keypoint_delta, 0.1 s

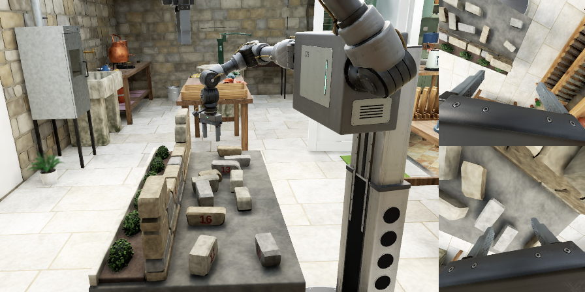R -55 529 1713, 0 100 2, -72 -2 70, 79. L -88 31 919, 0 100 0, 19 0 -98, 110. Base. Camera 702, -1 32 95, 100 3 0

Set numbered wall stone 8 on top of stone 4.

R548522546478501482526501518 L500500500 B500500500
